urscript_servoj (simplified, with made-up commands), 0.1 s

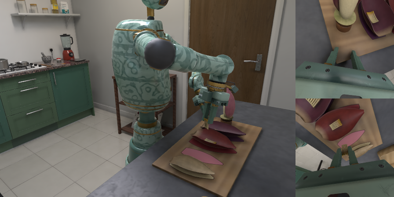R joints 97 79 -111 125 -131 107 -24, 303 -390 151, -18 -13 -97, 59 -81 0, 21. L joints 62 20 -105 107 35 -55 68, 365 -71 27, 34 -55 -76, -85 -53 0, 40. Torso joints 416. Base. Camera 177 -1156 512, -14 93 -34, 99 13 -4
right: servoj([1.7003, 1.3853, -1.9353, 2.1740, -2.2894, 1.8687, -0.4237])
right: rq_move(207)
left: servoj([1.0771, 0.3481, -1.8279, 1.8617, 0.6080, -0.9590, 1.1842])
left: rq_move(163)
set_torso([0.416])
set_base([0.000, 0.000, 0.0000])

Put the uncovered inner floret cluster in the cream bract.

right: servoj([1.6872, 1.4299, -1.9361, 2.1474, -2.2877, 1.9057, -0.3648])
right: rq_move(210)
left: servoj([1.0752, 0.3440, -1.8317, 1.8503, 0.6148, -0.9524, 1.1816])
set_base([0.000, 0.000, 0.0001])
